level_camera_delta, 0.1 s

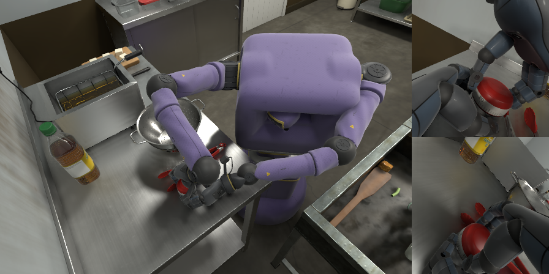R -115 686 366, 3 100 2, -74 1 67, 54, tips 16 5 106, 26 74 106, 7 74 106. L -105 717 362, -84 40 37, 40 0 92, 55, tips 17 -5 106, 26 -76 107, 7 -76 107. Camera 740, -5 77 63, 100 7 0

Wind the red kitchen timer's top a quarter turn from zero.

R500499500500500500485t502513499i500491499m500495499 L500500500500500500485t502487499i500510499m500505500
